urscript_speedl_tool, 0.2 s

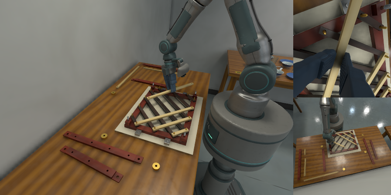R 162 492 815, 17 95 -25, 48 -30 -82, 14. Base. Camera 576, 1 56 83, 100 -2 0

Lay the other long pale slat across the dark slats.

speedl(in_tool([-0.176, 0.057, 0.022, -0.04, -0.10, 0.33]), a=5)
rq_move(228)
set_base([0.000, 0.000, 0.00])
